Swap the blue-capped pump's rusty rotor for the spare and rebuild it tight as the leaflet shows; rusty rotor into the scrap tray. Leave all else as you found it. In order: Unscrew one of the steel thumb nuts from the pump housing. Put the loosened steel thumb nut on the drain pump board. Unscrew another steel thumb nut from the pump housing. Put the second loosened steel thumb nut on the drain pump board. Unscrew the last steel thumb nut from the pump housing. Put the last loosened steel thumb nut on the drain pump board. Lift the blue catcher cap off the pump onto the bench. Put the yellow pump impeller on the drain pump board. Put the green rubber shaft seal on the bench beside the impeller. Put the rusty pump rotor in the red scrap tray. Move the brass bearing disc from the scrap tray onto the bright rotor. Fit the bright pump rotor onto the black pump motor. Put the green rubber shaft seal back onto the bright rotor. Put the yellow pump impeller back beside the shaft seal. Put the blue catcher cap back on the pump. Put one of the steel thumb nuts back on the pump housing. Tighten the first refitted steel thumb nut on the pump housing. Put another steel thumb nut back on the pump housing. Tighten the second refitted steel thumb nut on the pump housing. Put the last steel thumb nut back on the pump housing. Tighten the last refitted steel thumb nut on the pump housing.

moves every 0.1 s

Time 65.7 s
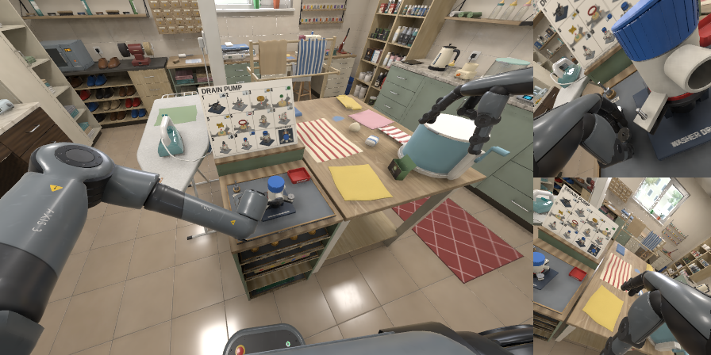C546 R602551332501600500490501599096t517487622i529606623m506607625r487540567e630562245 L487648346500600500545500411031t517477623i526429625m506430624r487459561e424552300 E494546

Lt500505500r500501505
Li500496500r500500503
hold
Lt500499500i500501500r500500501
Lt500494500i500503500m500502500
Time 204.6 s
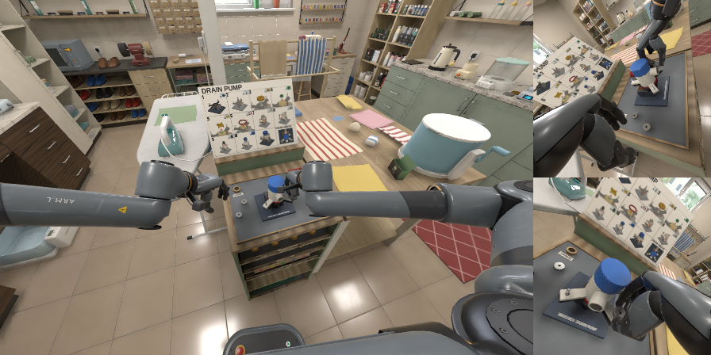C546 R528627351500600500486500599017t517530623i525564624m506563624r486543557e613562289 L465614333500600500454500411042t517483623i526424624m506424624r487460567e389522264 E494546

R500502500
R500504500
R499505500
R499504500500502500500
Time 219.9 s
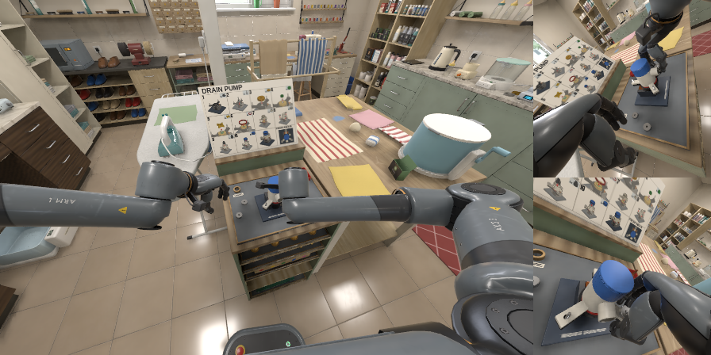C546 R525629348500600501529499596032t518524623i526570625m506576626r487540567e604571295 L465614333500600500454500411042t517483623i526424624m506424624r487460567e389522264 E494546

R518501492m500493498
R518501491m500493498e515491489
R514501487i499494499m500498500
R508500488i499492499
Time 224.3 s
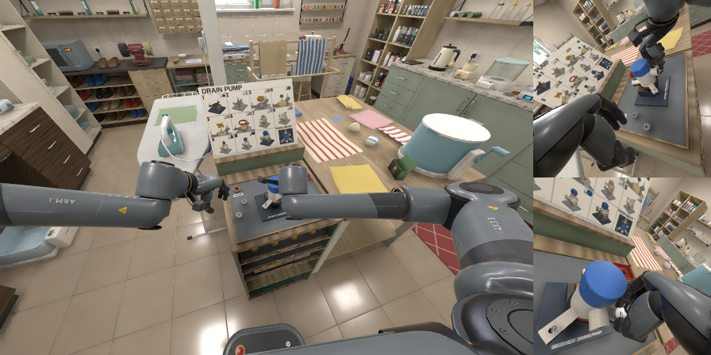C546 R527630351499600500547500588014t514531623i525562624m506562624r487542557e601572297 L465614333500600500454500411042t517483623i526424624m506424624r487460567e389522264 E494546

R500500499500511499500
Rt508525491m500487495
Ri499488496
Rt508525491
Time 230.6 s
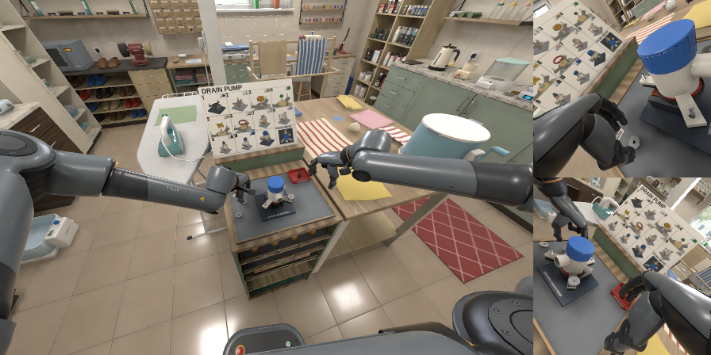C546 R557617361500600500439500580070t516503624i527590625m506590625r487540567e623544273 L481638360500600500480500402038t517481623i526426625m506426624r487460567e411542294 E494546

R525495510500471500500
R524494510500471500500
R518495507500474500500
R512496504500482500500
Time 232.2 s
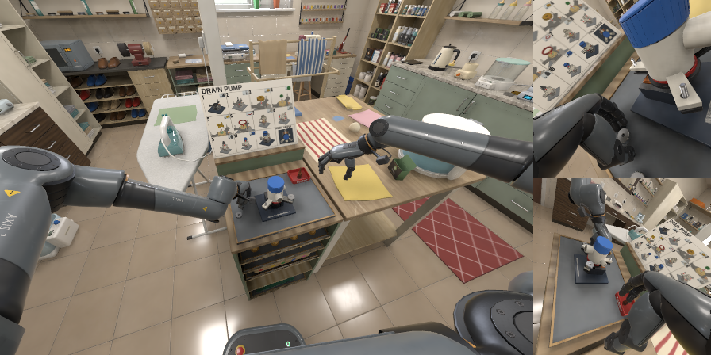C546 R567614365500600500411500545070t516503624i527590625m506590625r487540567e621544277 L481648359500600500480500402036t517479623i526427625m506427625r487460566e412550295 E494546

Lm500500499
Lt500498500i500503500m500504500
Lt500492500i499508500m500509500
Lt500489500i499512500m500512500
Lt500490500i500505500m500505500
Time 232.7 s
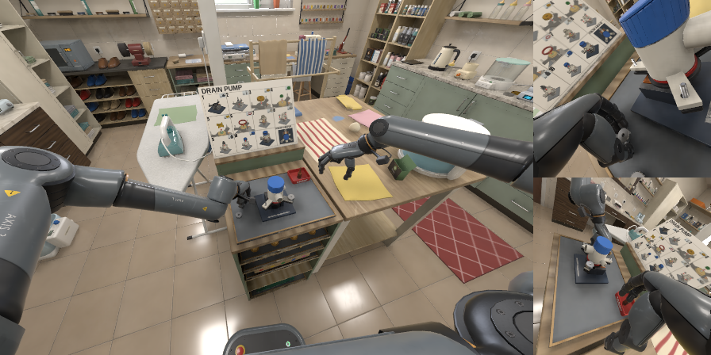C546 R567614365500600500411500545070t516503624i527590625m506590625r487540567e621544277 L481648359500600500480500402023t517474623i525433625m506434625r487460566e411550295 E494546

Lt500497500i499505500m500505500
Lt500501499i500502499m500501499
Lt501496498i500505498m500504498r500500499
Lt501490497i500506498m500505497r500500497
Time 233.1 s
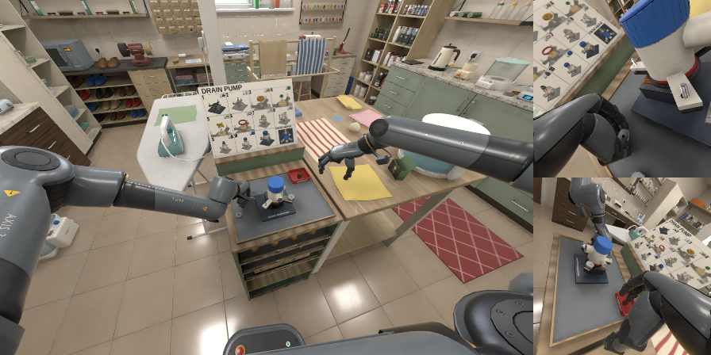C546 R567614365500600500411500545070t516503624i527590625m506590625r487540567e621544277 L481648359500600500480500402019t517472623i525437624m506438624r487460566e411550295 E494546

Lt501488497
Lm500504499r500500497
Li500506499r500500497
Lm500505499
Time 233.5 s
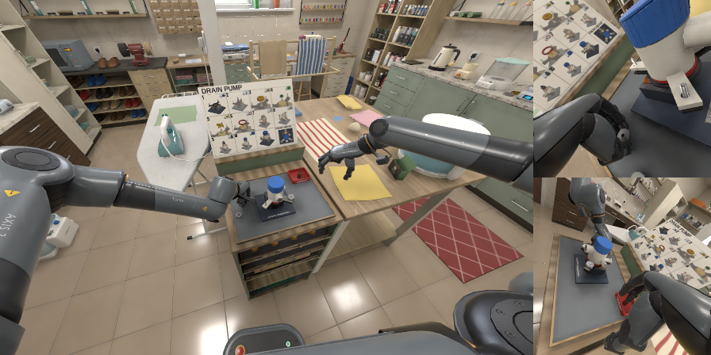C546 R567614365500600500411500545070t516503624i527590625m506590625r487540567e621544277 L481648359500600500480500402016t517470623i525437624m506438624r487460562e411550295 E494546

Lr500500497
L500499500t501489498i499507498m500506498r500500497
L500493500e500493500
L501486501500501500500r500499498e500486500
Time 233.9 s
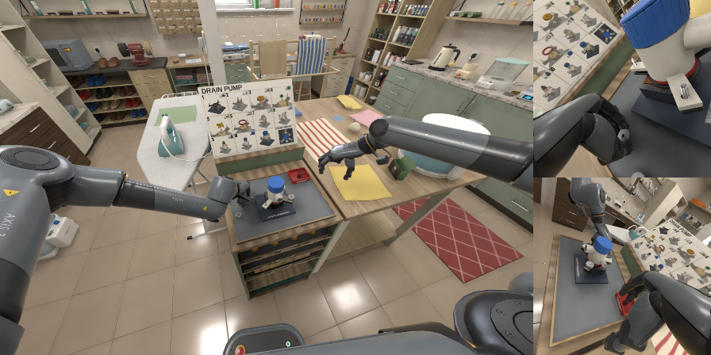C546 R567614365500600500411500545070t516503624i527590625m506590625r487540567e621544277 L481647360500600500480500402016t517471623i525437625m506439624r487460559e412549295 E494546

L507483503500505500500
L514481505500509500500
L523474509500515500500t501489497m500505498r500499499
L530469513500520500500
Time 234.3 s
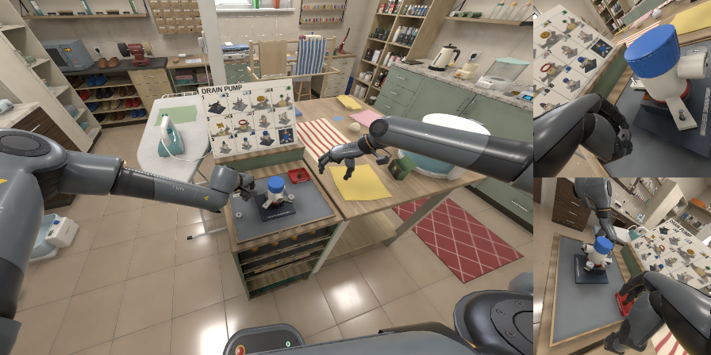C546 R567614365500600500411500545070t516503624i527590625m506590625r487540567e621544277 L487638362500600500466500406016t517471623i525437625m506439624r487458558e415542296 E494546

L534467514500522500500e530465508
L533468513500522500500e538460507
L527473510500517500500e536466504
L518480507500512500500e529475501
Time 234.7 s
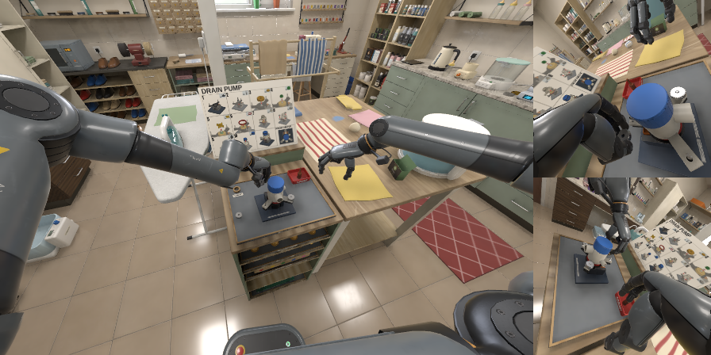C546 R567614365500600500411500545070t516503624i527590625m506590625r487540567e621544277 L500625367500600500439500420016t517470623i525437625m506439624r487458557e429527299 E494546

L514485506500510500500e527479499
L513485506500509500500e528481499
L512487506500508500500e519489499
L510489505500506500500e505500501
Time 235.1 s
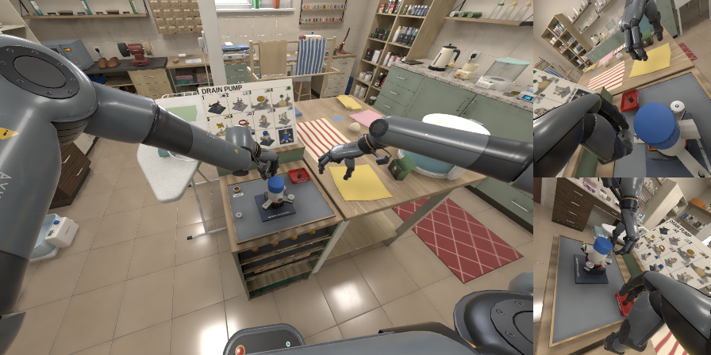C546 R567614365500600500411500545070t516503624i527590625m506590625r487540567e621544277 L507618370500600501429500430016t517470623i525437625m506439624r487458557e440519298 E494546

L507494501500504500500e497505501
L501497500500502500500e497502500
hold
hold
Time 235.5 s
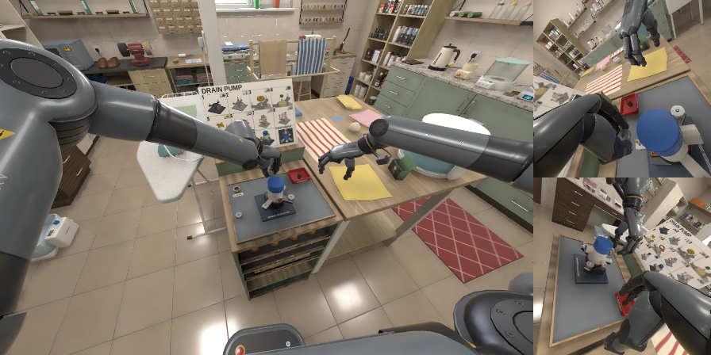C546 R567614365500600500411500545070t516503624i527590625m506590625r487540567e621544277 L508617370500600500426500433016t517470623i525437625m506439624r487458557e439520299 E494546

hold
hold
hold
L500503500
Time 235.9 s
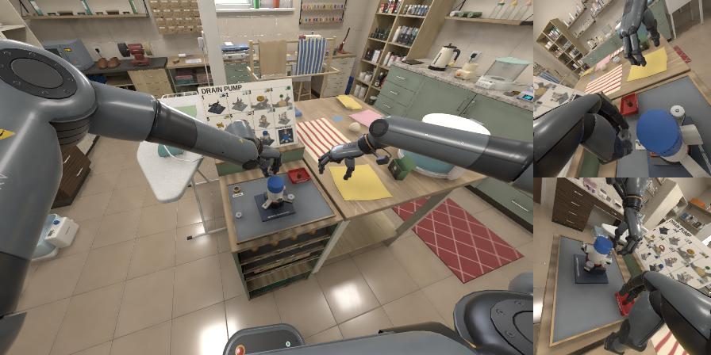C546 R567614365500600500411500545070t516503624i527590625m506590625r487540567e621544277 L508617370500600500426500433016t517470623i525437625m506439624r487458557e439521299 E494546

L501506500500501500500
L501512499
L502516499500501500500
L502514499500501500500
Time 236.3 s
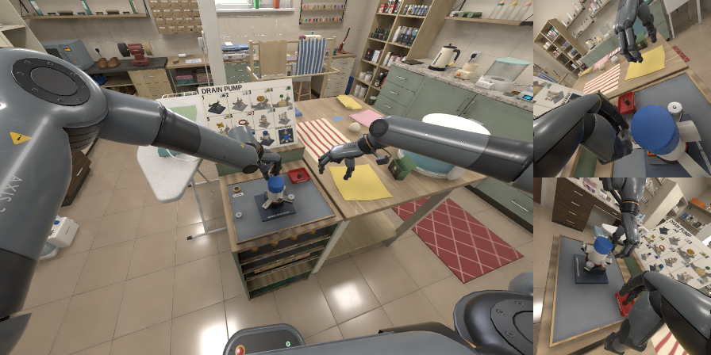C546 R567614365500600500411500545070t516503624i527590625m506590625r487540567e621544277 L509622370500600500425500434016t517470623i525437625m506439624r487458557e440523300 E494546

L501509499500501500500
hold
hold
hold
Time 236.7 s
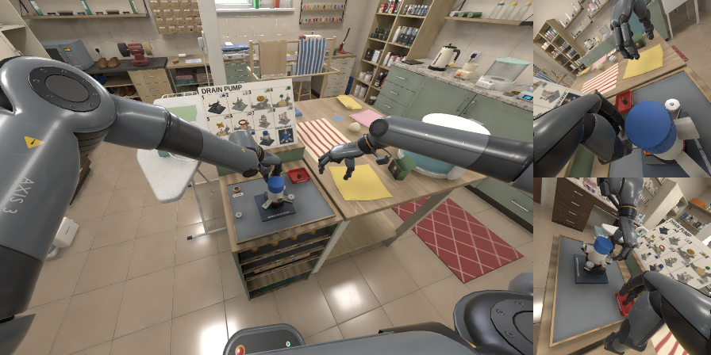C546 R567614365500600500411500545070t516503624i527590625m506590625r487540567e621544277 L509624370500600500425500434016t517470623i525437625m506439624r487458557e441525300 E494546

L500501500
L500503500
L500504500
L499504500
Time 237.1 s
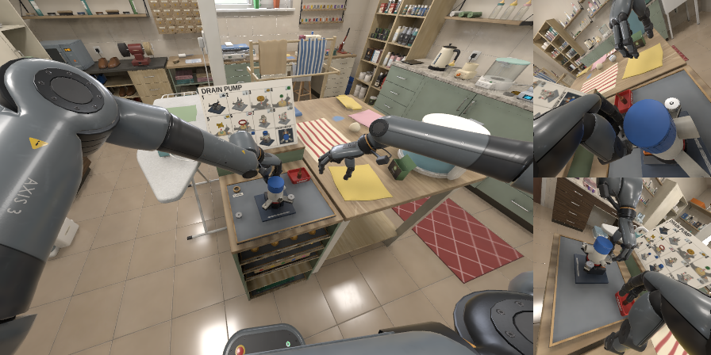C546 R567614365500600500411500545070t516503624i527590625m506590625r487540567e621544277 L509625370500600500425500434016t517470623i525437625m506439624r487458557e441525301 E494546

L499504500
L500504500
hold
hold
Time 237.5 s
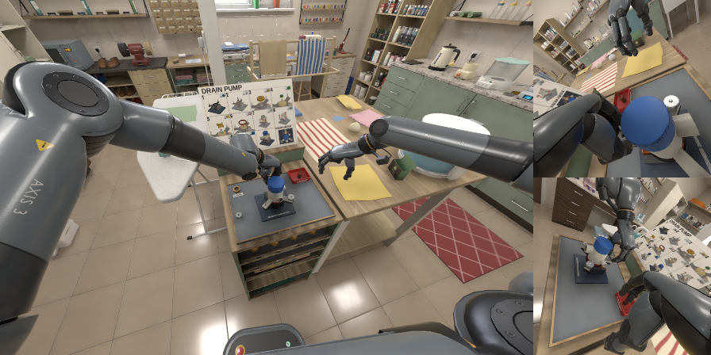C546 R567614365500600500411500545070t516503624i527590625m506590625r487540567e621544277 L509627370500600500425500434016t517470623i525437625m506439624r487458557e442526301 E494546

hold
L500501500
L500503500e506498500
L500505500e507499500
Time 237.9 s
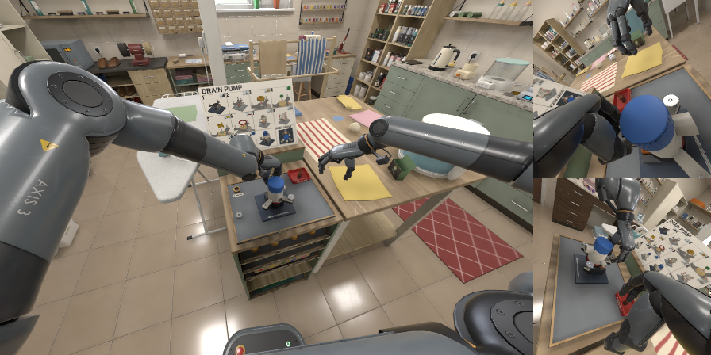C546 R567614365500600500411500545070t516503624i527590625m506590625r487540567e621545277 L509628370500600500425500434016t517470623i525437625m506439624r487458557e443526301 E494546

L501505500500501500500e499505501
L501504499500508500500e475526504
L501501500500515500500e462542504
L499501501500518500500t503487496i500504499m500503499r500499499
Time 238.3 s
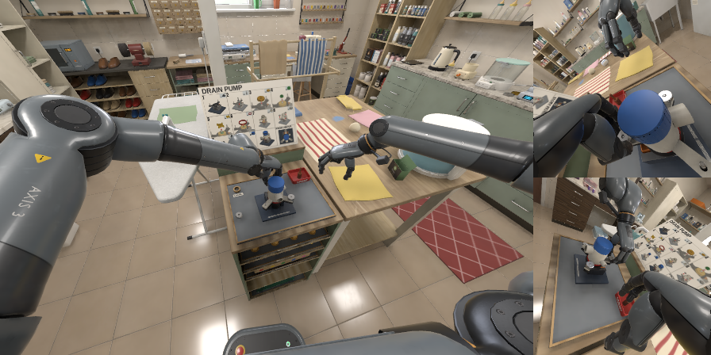C546 R567614365500600500411500545070t516503624i527590625m506590625r487540567e622544277 L510628370500600500416500446016t517471623i525438624m506439624r487458557e435535302 E494546

L499501501500520500500e479544500
L500501501500527501500
L500501501500533500500
L500501501499537500500t499488497i500506498
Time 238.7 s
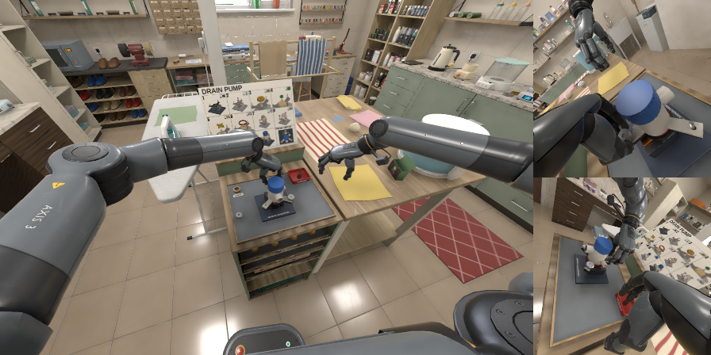C546 R567614365500600501411500546070t516503624i527590625m506590625r487540567e621545277 L509629370499600501401500485016t519470623i525437625m506439624r486457556e431553303 E494546

L500501501499535500500
L501501500499522499500
L501501500500508500500
L500501500500502500500
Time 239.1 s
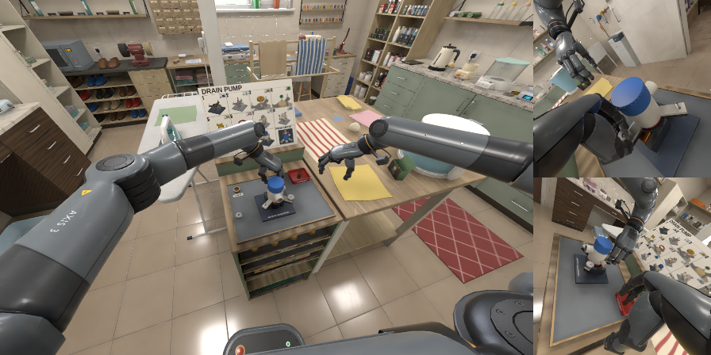C546 R567614365500600500411500546070t516503624i527590625m506590625r487540567e621545277 L509629370500600501401500512016t518471623i525438624m506439624r486457556e440560304 E494546

hold
hold
L501501501
hold
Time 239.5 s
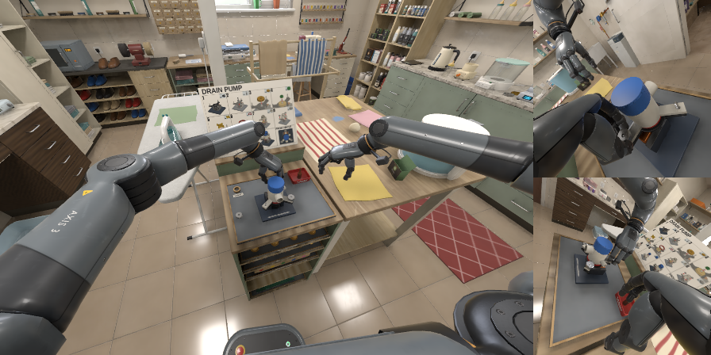C546 R567614365500600500411500545070t516503624i527590625m506590625r487540567e621545277 L509629370500600500401500512016t517470623i525437624m506439624r486457556e440560304 E494546

hold
Lt500491498i500505499m500503499
Lt500497500i500502500m500501500
Lt500501500i500499500m500499500
Lt500501500i500499500m500498500
Lt500501500i500498500m500497500
Lt500502500i500497500m500497500
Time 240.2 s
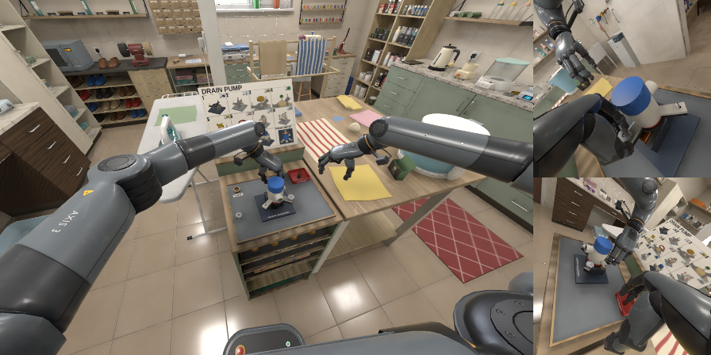C546 R567614365500600500411500545070t516503624i527590625m506590625r487540567e621545277 L509629370500600500401500512021t518473624i525435625m506437624r486457556e440560303 E494546

Lt500504500i501494500m500494500r500501502
Lt499505500m500494500r500501505
Lt499503500r500501505
Lt499500500r500501505
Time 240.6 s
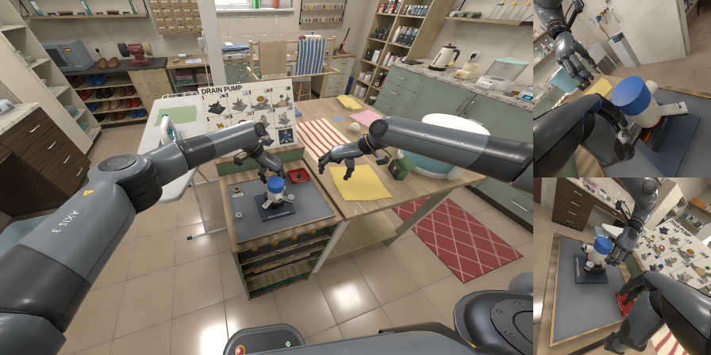C546 R567614365500600500411500545070t516503624i527590625m506590625r487540567e621545277 L509629370500600500401500512031t517477624i526430625m506431624r487458561e440560303 E494546

L499500502500496500500t500499500r500501505
L493500512500477500500r500501505
L487499521500460500500e472481497
L488498511500470500500r500501502e476482497
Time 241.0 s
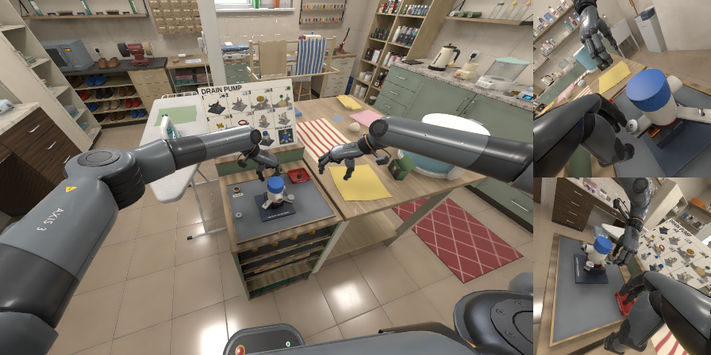C546 R567614365500600500411500545070t516503624i527590625m506590625r487540567e621545277 L506629376500600500403500475030t517476624i526430625m506430624r487459566e434556303 E494546

L493499496501488500500e482488497
L500501487e486491497
L504500484500500500500
L505501480
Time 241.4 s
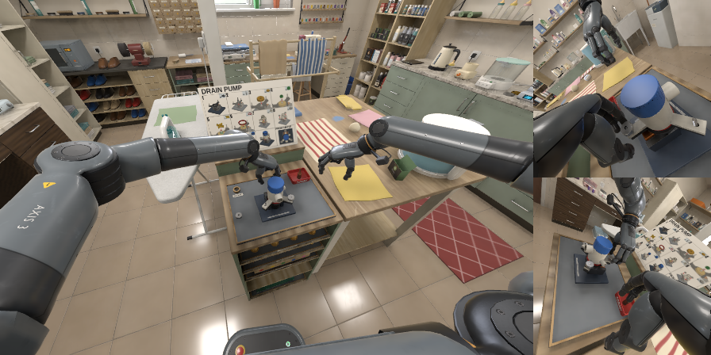C546 R567615365500600500411500545070t516503624i527590625m506590625r487540567e621544276 L506629370500600500405500470032t517476624i526426625m506430624r487460567e428552301 E494546

L506500479i500505499
L514499489
L521500500
L512500508i500500501
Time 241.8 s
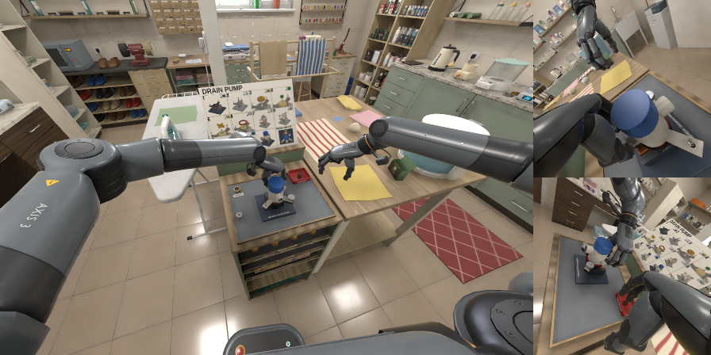C546 R567614365500600500411500545070t516503624i527590625m506590625r487540567e621545277 L513629368499600500404500471030t517477624i526431624m506430624r487460567e430551302 E494546

L499501510i500499500
L494500513i500499500
L496500517t497497499
L505500517t497496499
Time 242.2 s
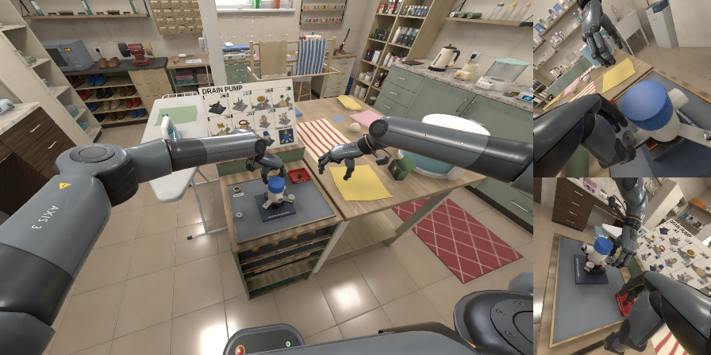C546 R567614365500600500411500545070t516503624i527590625m506590625r487540567e622545277 L511629373500600500404500470033t517480624i526430624m506430624r487460567e433554303 E494546

L508500514
L491500505t499496499e498498500
L473499495t500496500
L477499488t501499500
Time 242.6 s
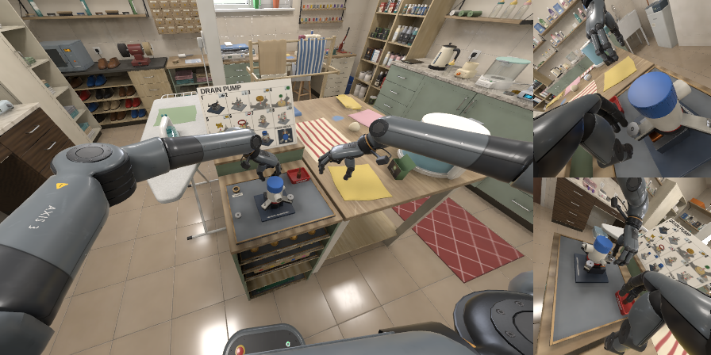C546 R567614365500600500411500545070t516503624i527590625m506590625r487540567e620544277 L505628374499600500404499470028t515475623i526430624m506430624r487460567e431554302 E494546

L493500482500500499500t501501500
L505500479t501502500
L510501478i499507499
L516500489i499507499
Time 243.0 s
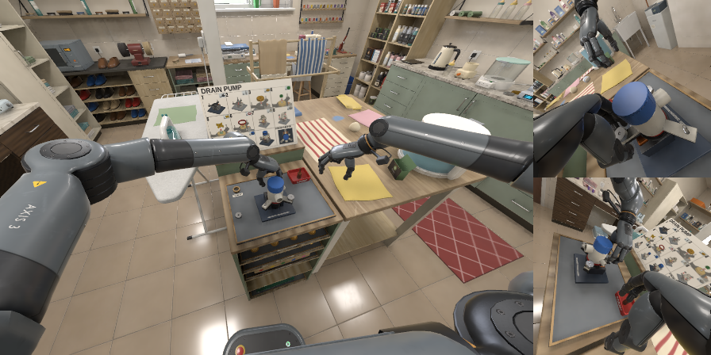C546 R567614365500600500411500546070t516503624i527590625m506590625r487540567e621544276 L508629367500600500405500470031t516476623i526430624m506428625r487460567e425551301 E494546

L521500499i500503500e518500505
L511499508i500500501
L498500511i500499500
L494501514t499498500i500499500
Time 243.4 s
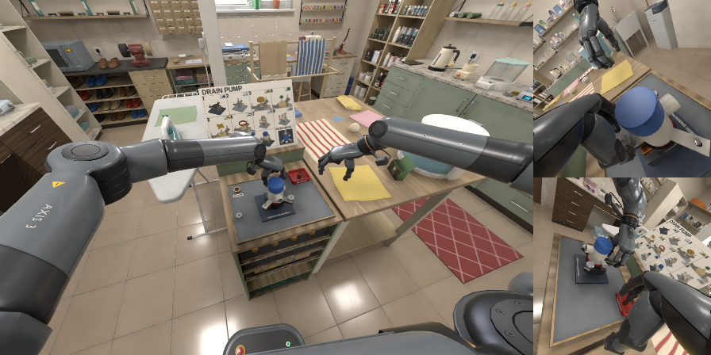C546 R567615365500600500411500545070t516503624i527590625m506590625r487540567e621545277 L511629370500600500404500471032t518479623i526431625m506430624r487460567e431552303 E494546

L498500516
L505500516t499496500
L508500514t499495500
L491500505t500495500
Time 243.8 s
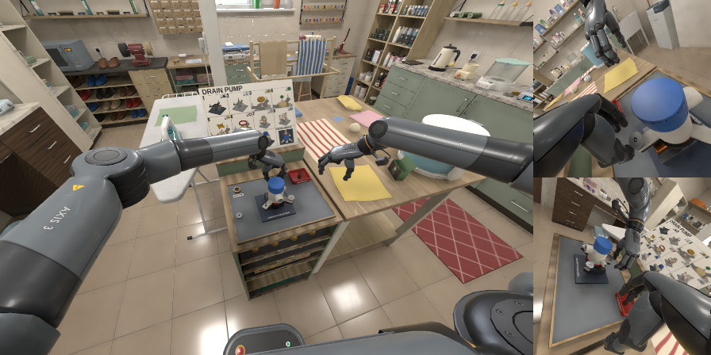C546 R567615365500600500411500545070t516503624i527590625m506590625r487540567e621545277 L512629376500600500404500471030t516477624i526430625m506430624r487460567e437556303 E494546

L473499495
L477499487t501500500e472490494
L493500482e484489497
L505500479t500502500e489489497
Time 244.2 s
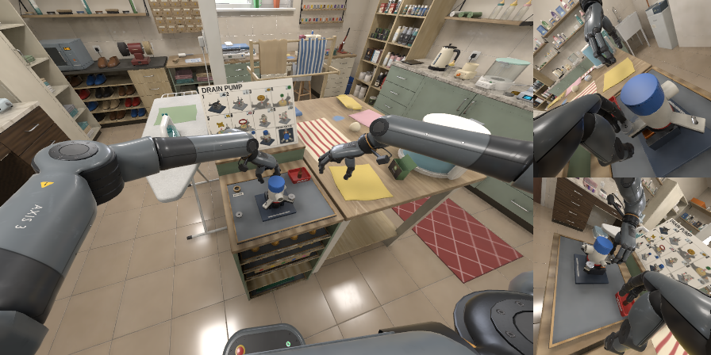C546 R567614365500600500411500545070t516503624i527590625m506590625r487540567e622544276 L506628371501600501405501470032t517475624i526424625m506430624r487460567e428552301 E494546

L509500479i499507499
L516500489t500501500i499507499
L521501499i500503500
L511500508i500499500
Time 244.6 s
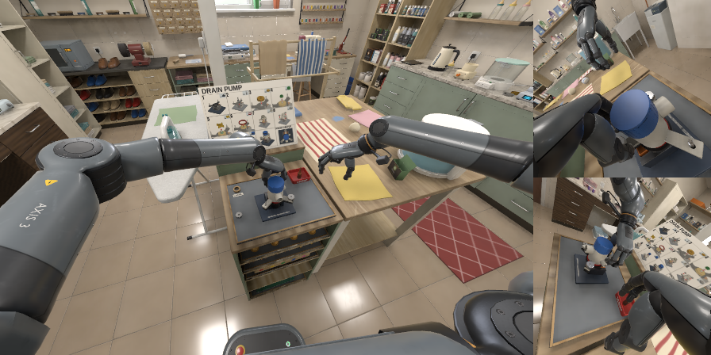C546 R567614365500600500411500545070t516503624i527590625m506590625r487540567e621544277 L513628368500600500404500471030t517477624i525431625m506430624r487460567e430551302 E494546

L498500511
L495500514
L498500515t498497499
L505499516
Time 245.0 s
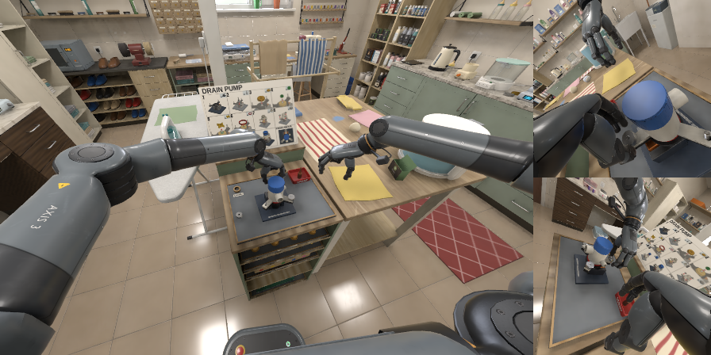C546 R567614365500600500411500545070t516503624i527590625m506590625r487540567e622544277 L511629373500600500404500470033t517480624i526430625m506430624r487460567e433554303 E494546

L508499515t498495499
L494500509t500495499
L477500503e487496498
L478500500t501500500e487494498
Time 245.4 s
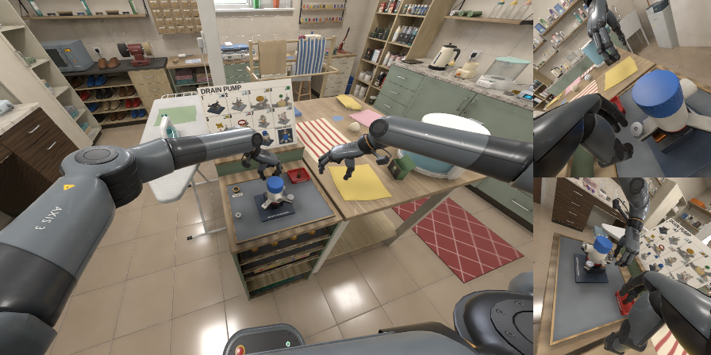C546 R567615365500600500411500546070t516503624i527590625m506590625r487540567e621545277 L506629377500600500404500471028t516474623i526430625m506430624r487460567e433555303 E494546

L491499499e494500499
Lt500502501e499502500
hold
hold
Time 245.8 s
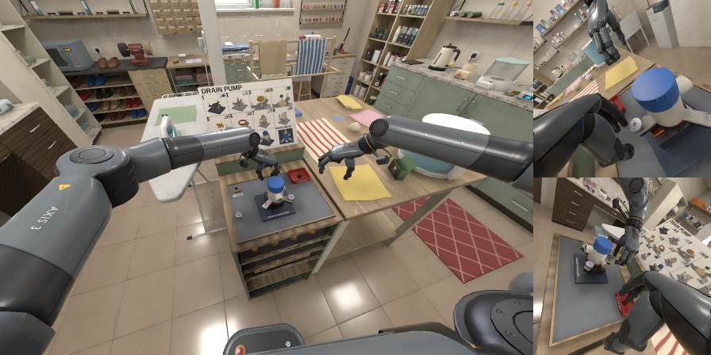C546 R567614365500600500411500546070t516503624i527590625m506590625r487540567e621544276 L506628377500600500404500471030t516476624i526430625m506430624r487460567e432555302 E494546

hold
hold
L499500500
hold
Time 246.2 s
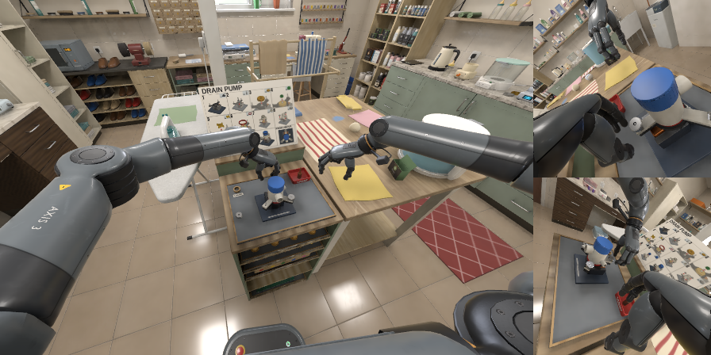C546 R567614365500600500411500546070t516503624i527590625m506590625r487540567e621544277 L506628377500600500404500471030t516477624i526430625m506430624r487460567e433555303 E494546

L500500500
hold
hold
L498500496
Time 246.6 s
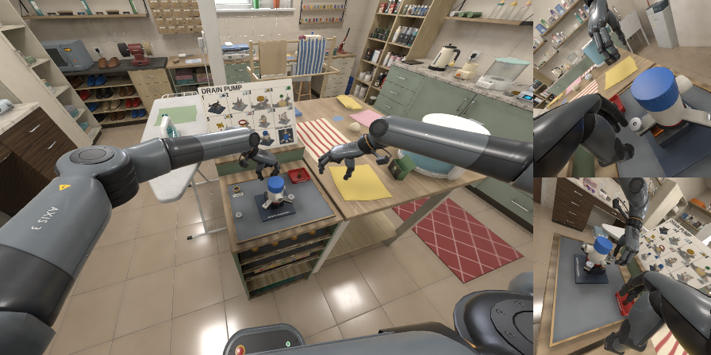C546 R567614365500600500411500545070t516503624i527590625m506590625r487540567e621544277 L506628376500600500404500471030t516477624i526430625m506430624r487460567e432555303 E494546

L498501491
L500501487
L503500484
L505500480
